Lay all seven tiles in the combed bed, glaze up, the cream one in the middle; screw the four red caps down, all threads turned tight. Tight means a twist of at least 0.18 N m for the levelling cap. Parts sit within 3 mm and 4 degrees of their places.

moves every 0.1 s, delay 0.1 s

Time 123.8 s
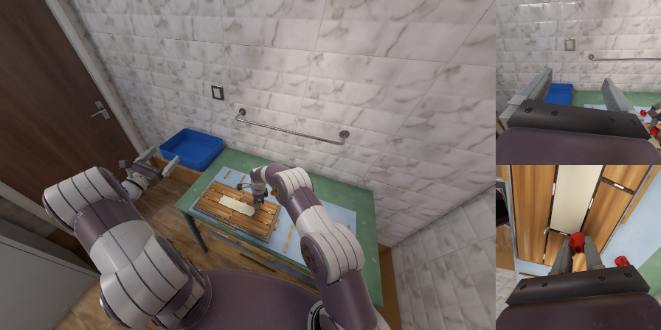C544 R509688366500600498503502600026e527584318 L416604376533494594593521469094e431557290

R499499498501554500500
R499499498501554500500
R499499498501550500519
R499499499500531500500
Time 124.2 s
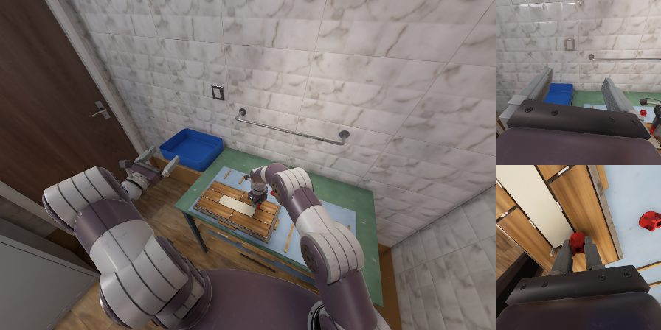C544 R509688366500600498574501568026e527585318 L416604376533493594593521469094e432557290

R499499499500511500500
R501499499501502500500
hold
hold
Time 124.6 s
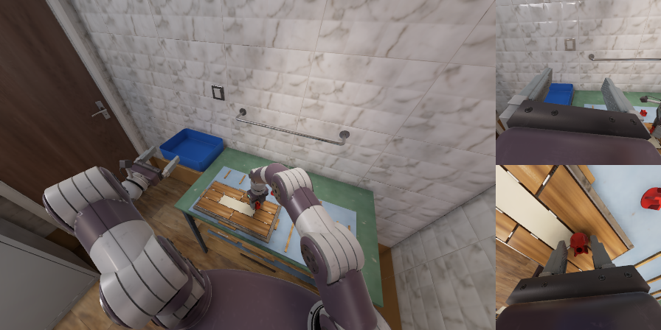C544 R509688366500600499585501553045e527585318 L416604376533493594593521469094e432557290

hold
hold
R500499499500478500500
R500499499500456500500
R501499499500448500500
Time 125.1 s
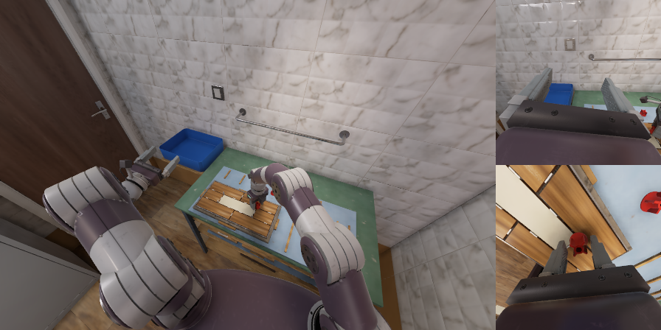C544 R509688366500600499571501570045e527585318 L416604376533493594593521469094e432557290

R501499499500447500500
R501499499500447500500
R501499499500447500500
R501499499500447500500
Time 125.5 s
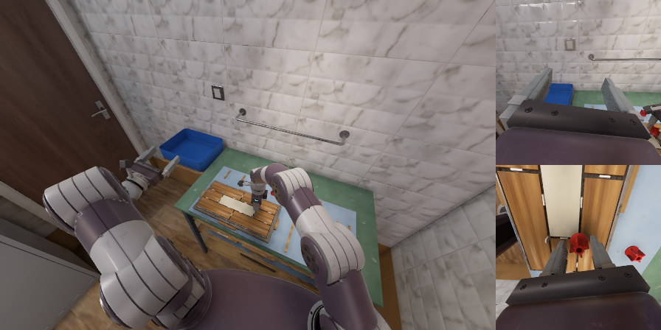C544 R509688366500600499509501600045e527585318 L416604376533493594593521469094e432557290

R501499498500447500500
R501499498500447500500
R500499499500447500500
R500499499500447500500
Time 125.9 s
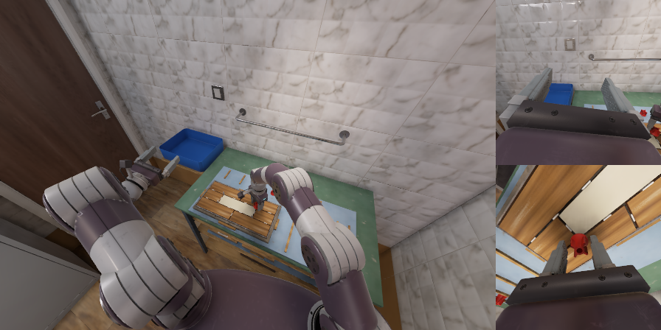C544 R509688366500600499435501576045e527584318 L416604376533493594593521469094e432557290

R501499499500447499500
R501499499500447499500
R501499499500447500500
R501499499500447500500
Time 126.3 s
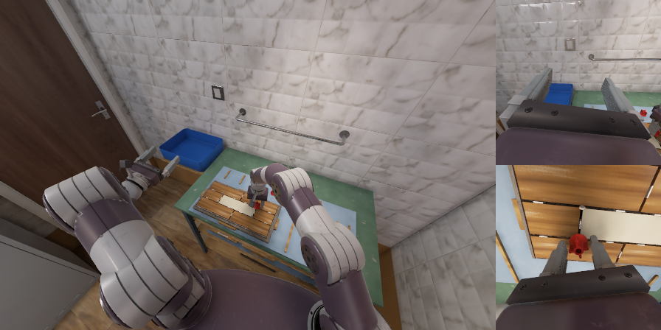C544 R509688366500600499400500505045e527584318 L416604376533493594593521469094e432557290

R501499499500447500500
R500499499500447500500
R501499499500447500500
R501499499500447499500
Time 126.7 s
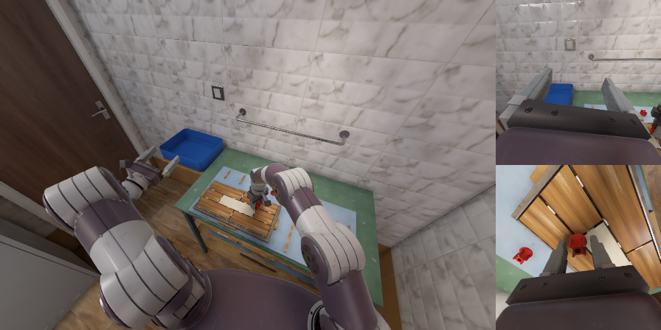C544 R509688366500600499426499432045e527584318 L416604376533493594593521469094e432557290

R501499499500447499500
R500499499500448500500
R501499499500448500500
R501499499500447500500
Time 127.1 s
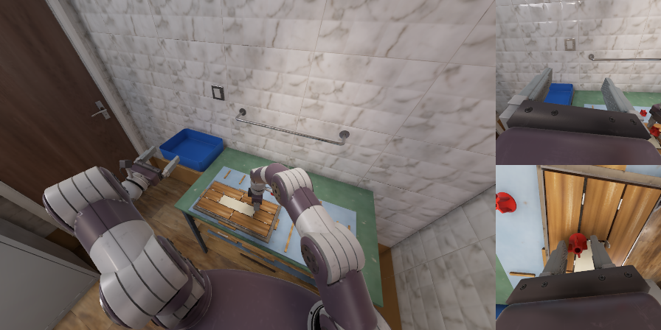C544 R509688366500600499507499400045e527585318 L416604376533493594593521469094e432557290

R501499498500451500500
R501499498500469500500
R501499499500489500500
hold
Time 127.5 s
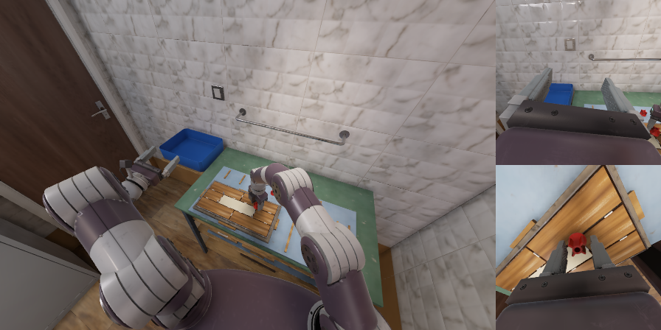C544 R509688366500600498560499420045e527585318 L416604376533493594593521469094e432557290

R500500499500500500460
R500500499500500500460
R501499499501500500460
R501499498500501500490
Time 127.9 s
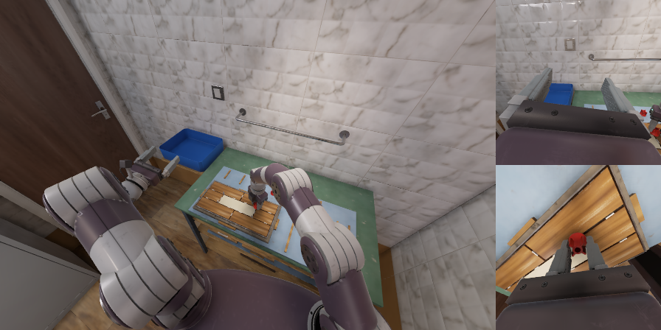C544 R509688366500600498561499421026e527585318 L416604376533494594593521469094e432557290

R501499498500501500490
R501499498500500500490
hold
hold
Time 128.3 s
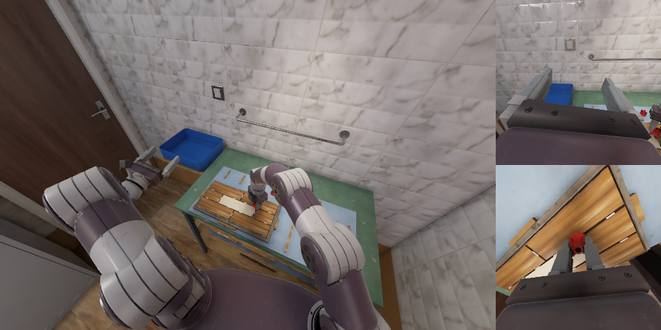C544 R509688366500600499561499420026e527585318 L416604376533493594593521469094e432557290

R501499498500500500500
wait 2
R501499498500522500500
R501499498500545500500
R502499498500553500500
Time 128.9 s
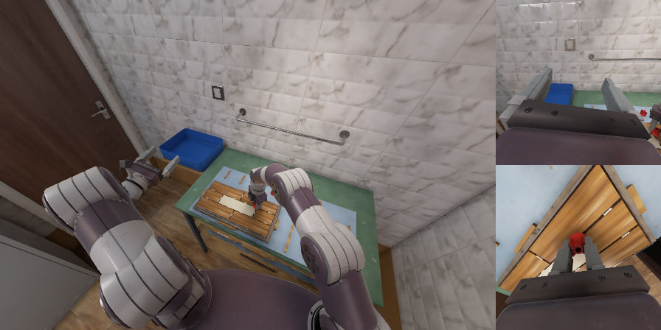C544 R509688366500600499541499409026e527585318 L416604376533494594593521469094e432557290

R502499498500553500500
R502499498500553500500
R502499497500554500500
R502499497500554500500
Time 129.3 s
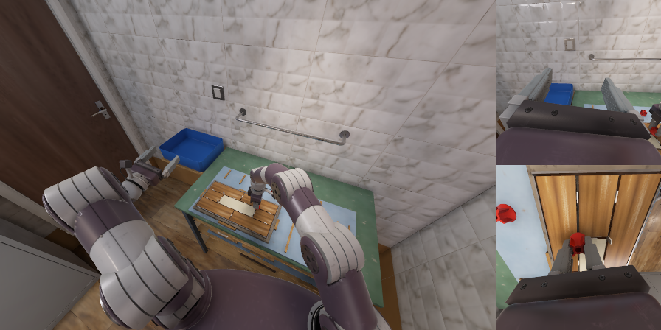C544 R509688366500600498464498407026e527585318 L416604376533494594593521469094e432557290

R502499497500554500500
R501499497500553500500
R501499496501553500500
R501499496501554500500
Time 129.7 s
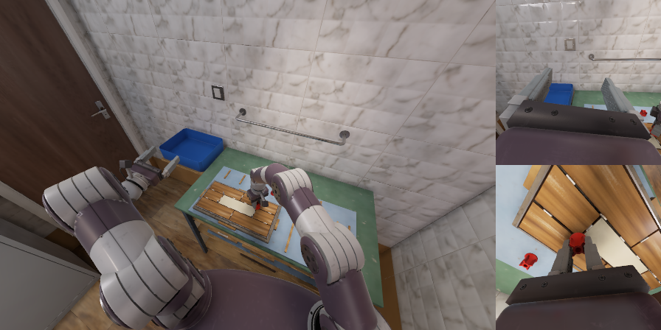C544 R509688367500600498408499461026e527585318 L416604376533494594593521469094e432557290

R501499496500554500500
R501499496500554500500
R500499496500554500500
R500499496500554500500
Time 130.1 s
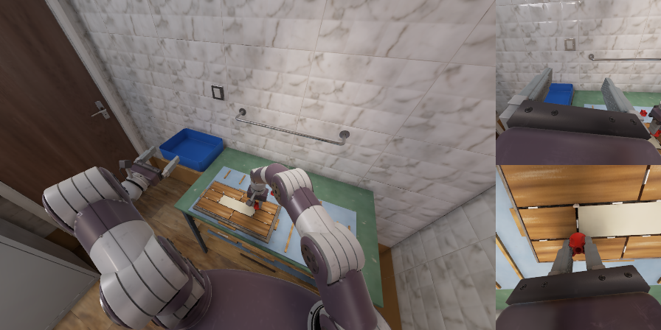C544 R509688366500600499412501548026e527585318 L416604376533494594593521469094e432557290

R500499496500553500500
R500499496500553500500
R500499497500554500500
R500499497500554500500
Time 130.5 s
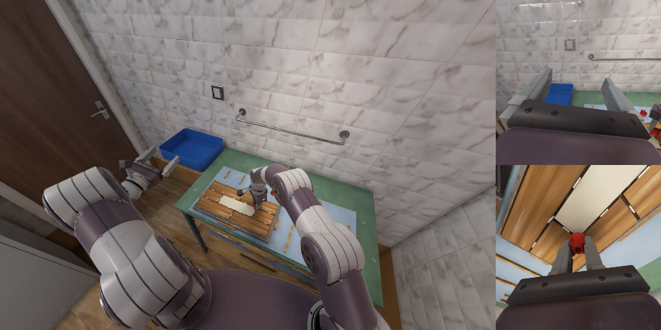C544 R509688366500600498464502593026e527585318 L416604376533494594593521469094e432557290

R499499497501554500500
R499499497501554500500
R499499498501553500500
R499499498501553500500
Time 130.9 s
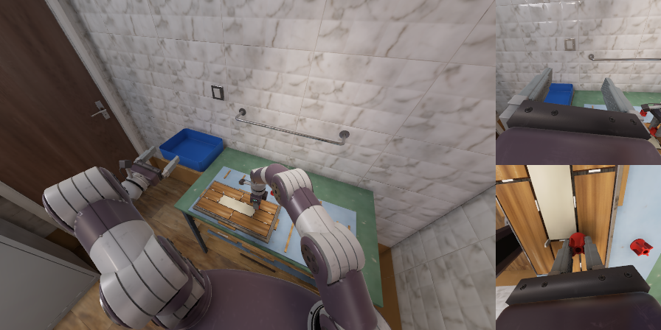C544 R509688366500600498542502591026e527585318 L416604376533494594593521469094e431557290

R500499498501550500519
R500499498500531500500
R500499499500511500500
hold
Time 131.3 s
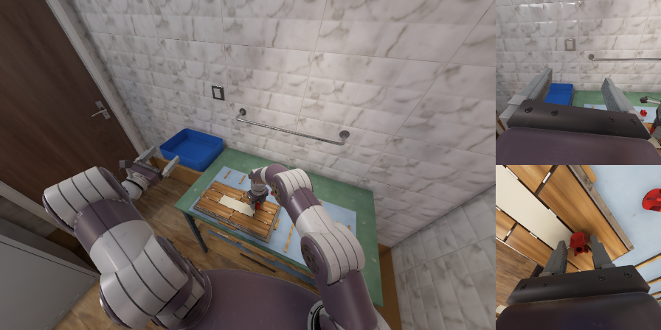C544 R509688366500600498584501554045e527585318 L416604376533493594593521469094e432557290

hold
R501499499501500500500
hold
hold
